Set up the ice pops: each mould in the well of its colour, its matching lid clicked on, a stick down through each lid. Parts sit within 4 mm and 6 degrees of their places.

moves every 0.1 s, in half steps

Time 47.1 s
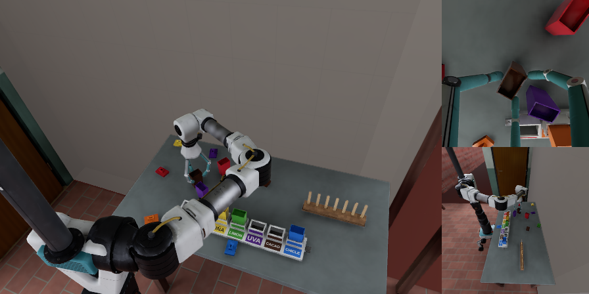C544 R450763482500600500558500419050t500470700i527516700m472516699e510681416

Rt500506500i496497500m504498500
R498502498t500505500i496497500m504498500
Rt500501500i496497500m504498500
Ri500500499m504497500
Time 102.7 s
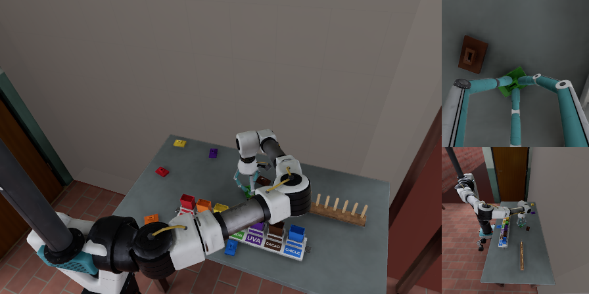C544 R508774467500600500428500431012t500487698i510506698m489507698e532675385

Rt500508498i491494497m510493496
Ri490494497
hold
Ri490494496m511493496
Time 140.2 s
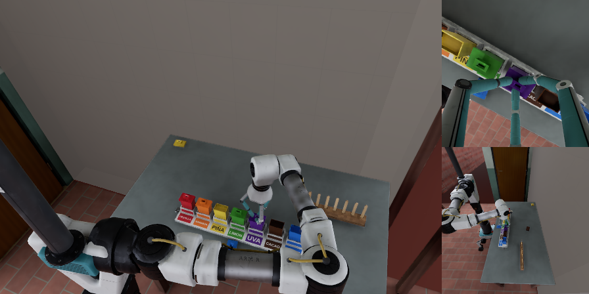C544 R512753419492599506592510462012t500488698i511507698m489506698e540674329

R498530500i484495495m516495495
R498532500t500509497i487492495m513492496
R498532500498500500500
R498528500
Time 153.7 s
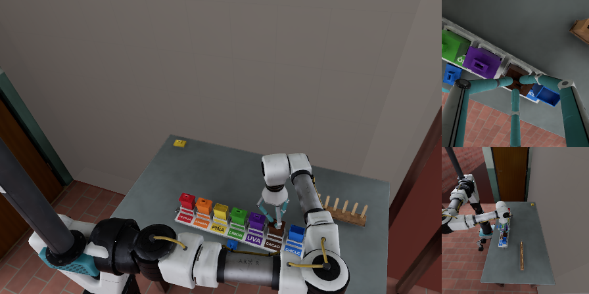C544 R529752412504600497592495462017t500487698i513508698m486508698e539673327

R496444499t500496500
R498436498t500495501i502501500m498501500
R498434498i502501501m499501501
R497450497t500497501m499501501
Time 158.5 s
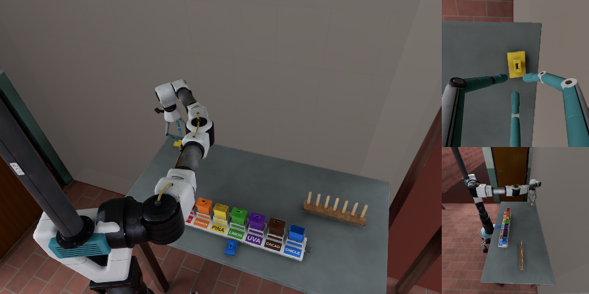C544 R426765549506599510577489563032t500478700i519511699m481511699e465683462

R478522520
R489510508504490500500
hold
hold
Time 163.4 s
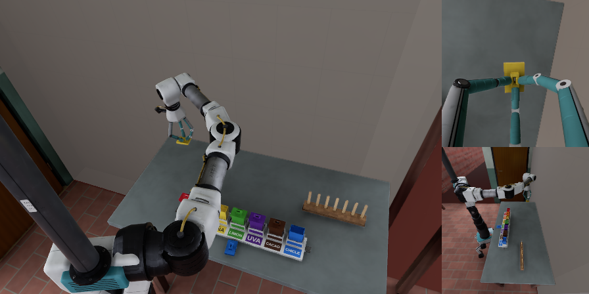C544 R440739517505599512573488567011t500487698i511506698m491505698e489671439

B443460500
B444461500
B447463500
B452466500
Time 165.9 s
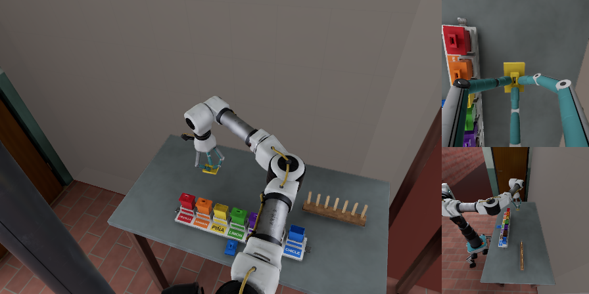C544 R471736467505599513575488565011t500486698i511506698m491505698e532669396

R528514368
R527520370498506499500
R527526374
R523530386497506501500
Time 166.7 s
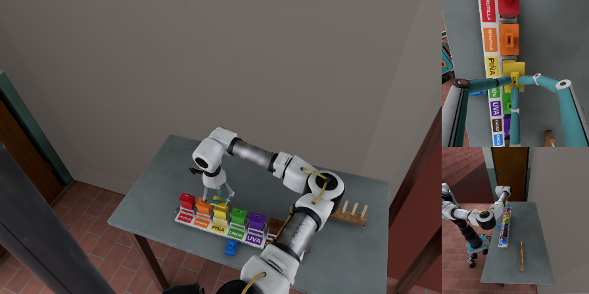C544 R479745433506599512579488561011t500486698i511506698m491505698e554675384

R499512488
Rt501509497i489490495m509494496
hold
hold
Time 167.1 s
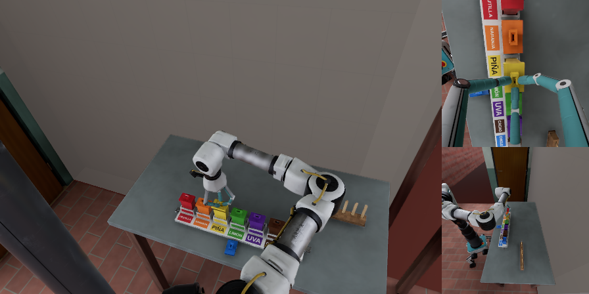C544 R479747432506599511579488560011t500486698i511505698m491505698e554675383

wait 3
R498498499
hold
hold
R502508501498498504500
R503518504495498504500
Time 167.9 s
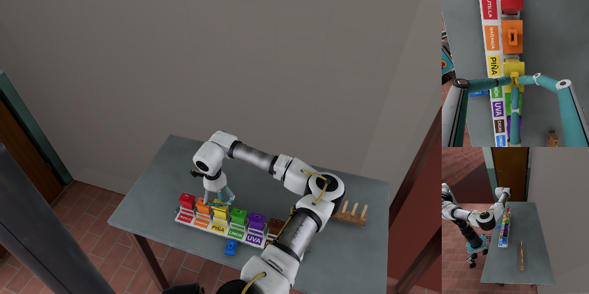C544 R479747432506599511579489560011t500486698i511505698m491505698e554676383

R504524502
R500522500
R498520499
R498520499
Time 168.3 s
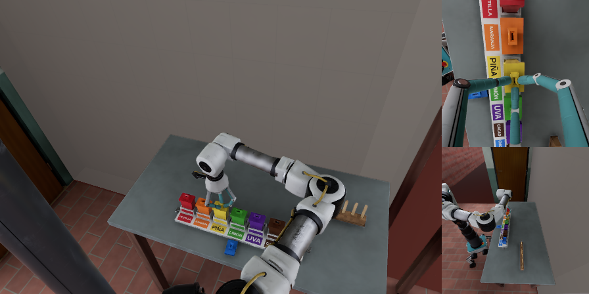C544 R480751433504599509579491561011t500486698i511505698m491505698e555678383

R499524497
R499526497t501510497i488491495m508494497
R499528497
R498530499500500500500t501509498i488491495
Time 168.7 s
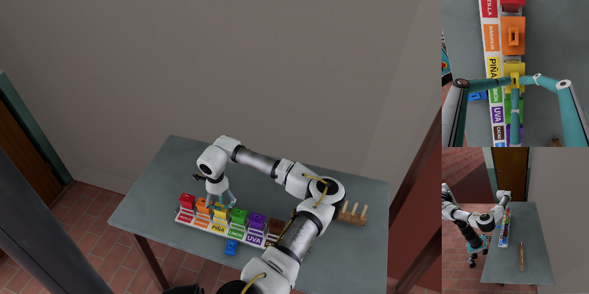C544 R480753432503599510579491561011t500487697i510506698m491505697e555679383

R500528500i488493496m511494496
R500524500
R502506501
R502484501
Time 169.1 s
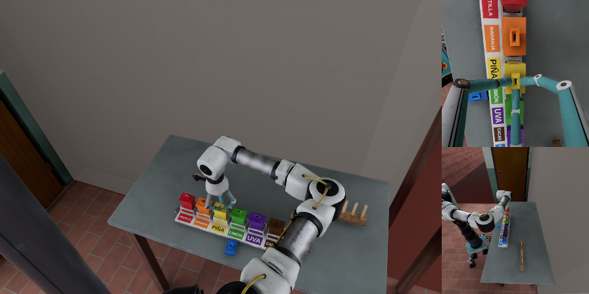C544 R480754432503599510579492561011t500488697i510508698m491506697e555679382

R502464501
R500450500
R497454496
R497470496
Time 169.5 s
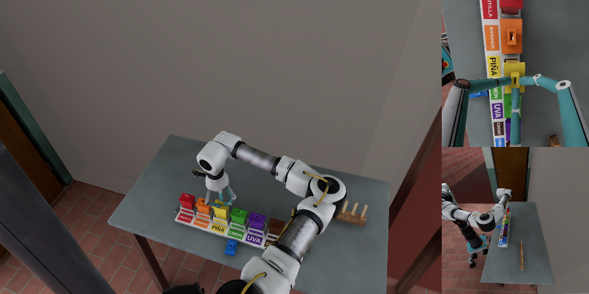C544 R480748433503599509579492561011t500487698i510507698m491505698e555677383

R497488496
hold
hold
hold
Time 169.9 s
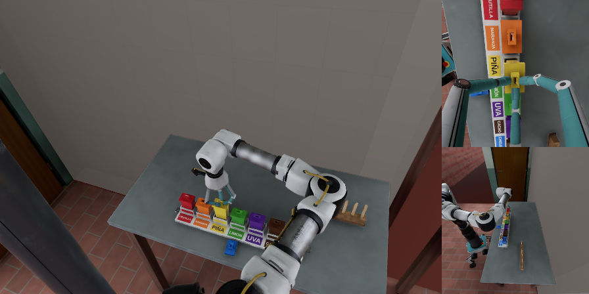C544 R480747433503599509579492561011t500487698i510507698m491505698e555676383

R498514495502500501500
R498530495504500505500
R499538493e514514487
R498532495
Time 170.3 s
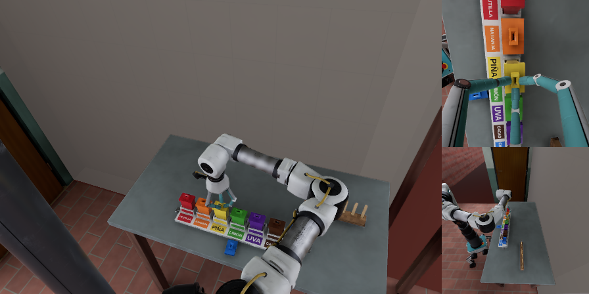C544 R480752432502599511579492561011t500487698i510507698m491505698e556678381

hold
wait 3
Rt500505498i494496497m505497498
Rt500499500i499500500m500500501
R498496499i501500500m499500500
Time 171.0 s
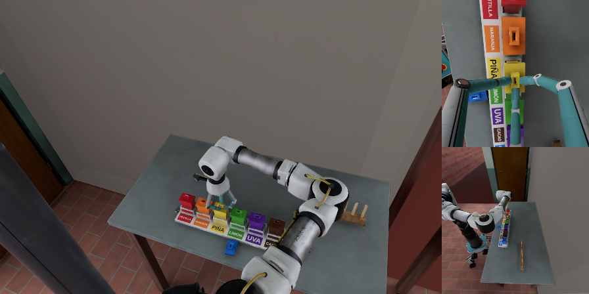C544 R480753432501599511579492561013t500486698i511508699m490506698e556678381

R498492499t500498500i501500500m499501500
R498478499t500498500i502501500m498501499
R499460493500498500500t500497500i502501500m498501500
R502446470498488499500t500494501i506503500m493503501
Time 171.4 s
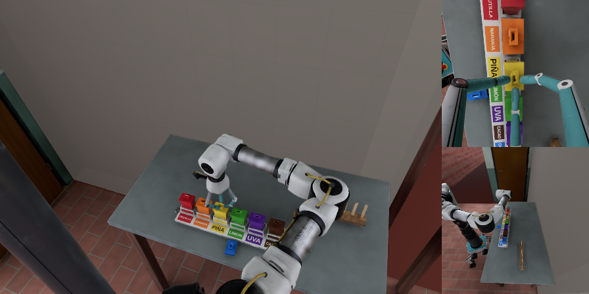C544 R480749432501599511579492561019t500483698i514509699m488507698e556677381

R511446440496474500500m493504501
R516474407494464499500i504502500
R523508386491458500500m497502501
R524546380491456500500t500499501i501500501
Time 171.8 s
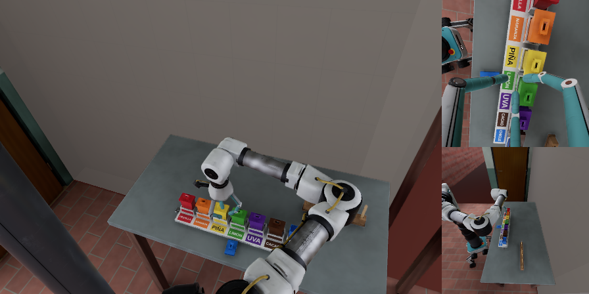C544 R483746418500600508565494576030t500479699i518511699m481511699e562676376

R523570386491454500500
R517586405492454498500
R512590429490454497500e522528471
R505582455491454495500
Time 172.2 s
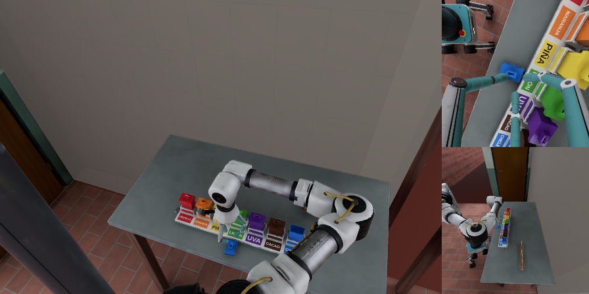C544 R486760403499600503543497590032t500478700i519511700m481511700e569681368

R501566476491458495500
R499540488495470497500
R498520495
hold
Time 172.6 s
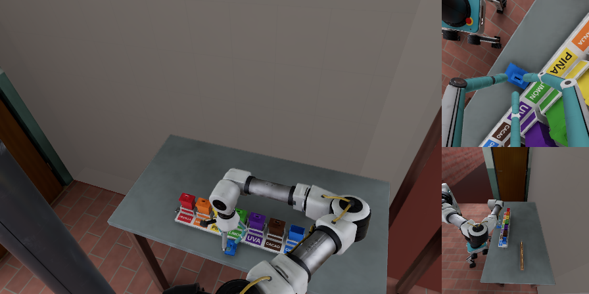C544 R486767400500600500528500596032t500478700i519511700m481511700e568683369

R498500499500498500500
hold
hold
hold
R496510498
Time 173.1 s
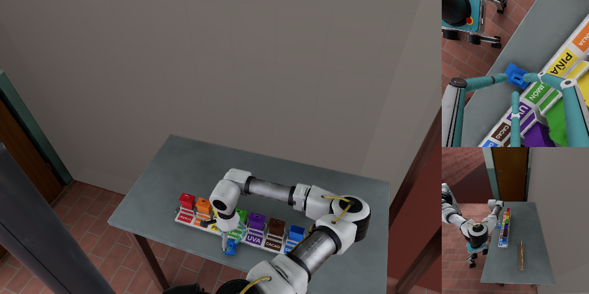C544 R486767401500600500528500596032t500478700i519511700m481511700e568683369

R496522498
R495532497
R497532496
R497526496
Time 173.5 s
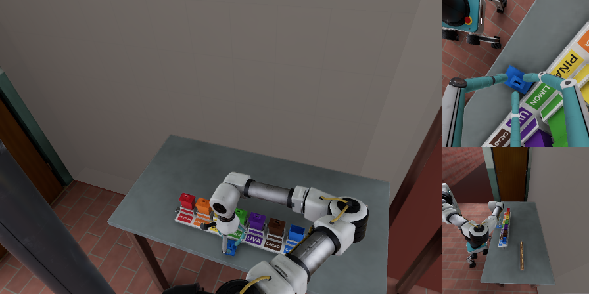C544 R486772401500600500528500596032t500478700i519511700m481511700e567685369

R499518497
hold
hold
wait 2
Rt500506500i495497500m505497500
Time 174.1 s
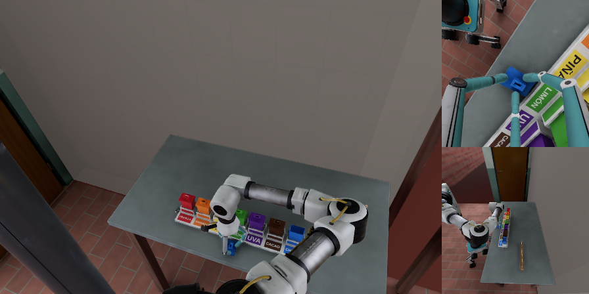C544 R486774400500600500528500596032t500478700i519511700m481511700e567686369

Rm509494500
Rt500506500i495497500m505497500
Rt500506500i495497500m505497500
Rt500505498i494496498m505497498
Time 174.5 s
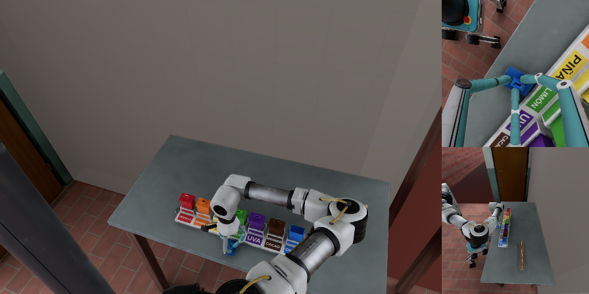C544 R486774400500600500528500596016t500486700i513508700m488507700e567686369

Rt500508497i490494496m510494496
R498488499500504500500t500509497i488493495m512493495
R498470499500508500500t500510496i486492494m514493494
R501448498500518500500t500510496i485492494m515493494
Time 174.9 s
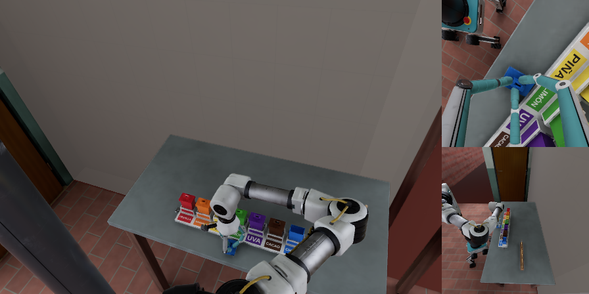C544 R486773401500600500529500596012t500489699i511506699m489506699e567686369

R505432498500530500500
R514424498500540500500t500509497m515492494
R523424499500546500500
R533428501500546500500
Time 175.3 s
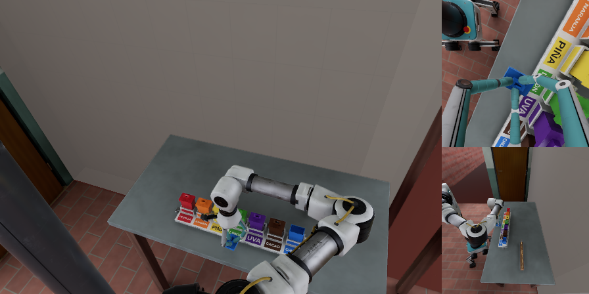C544 R488762401500600500547500588011t500489698i511507699m489506699e570682367

R542432501501546498500
R548438502500548500500
R555442502500548500500
R562450503500548500500
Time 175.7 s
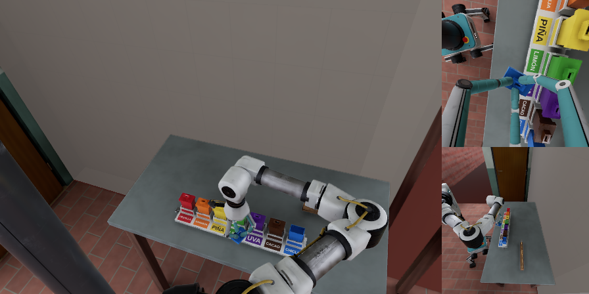C544 R496752401500600500569500573011t500489698i511507699m489506699e575678360

R566456503498548499500e533474445
R568462504498548499500
R570466505498548499500
R572472504501546498500
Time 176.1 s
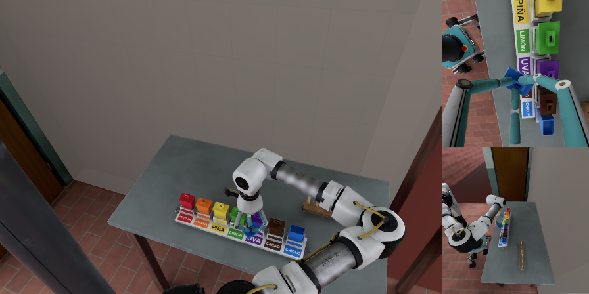C544 R507745402500600500586500551011t500489698i511507699m489506699e580674352

R576474505501546498500
R576480505501546498500t500508498i484493494m516493494
R577484504500548500500
R577488504500548500500
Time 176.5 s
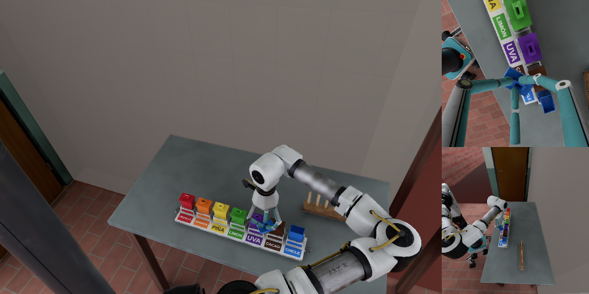C544 R520742403500600500596500527011t500489698i511507699m489506699e584673342

R577492504500548500500
R577496504501546498500
R577500504501546498500
R577506504501548498500
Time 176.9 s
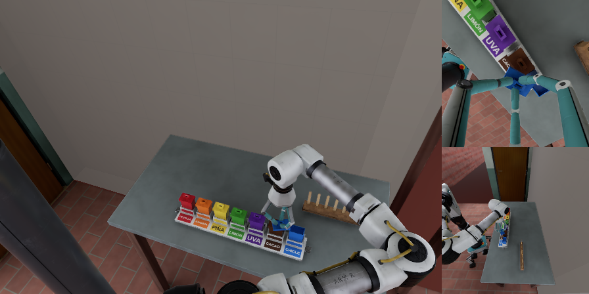C544 R533742404500600500600500501011t500489699i511507699m489506699e587673334

R577512504501548498500
R566520503500548500500
R552528504500546500500
R533526501500540500500
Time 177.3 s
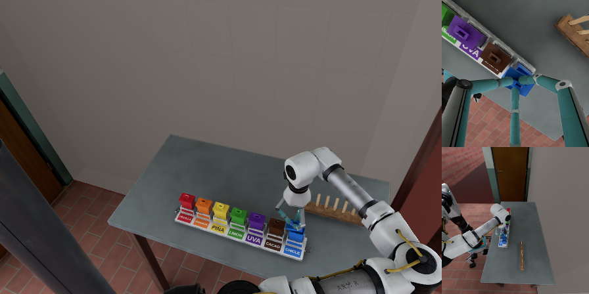C544 R544745405500600500597500474011t500489699i511507699m489506699e588673328

hold
R505506498
hold
hold
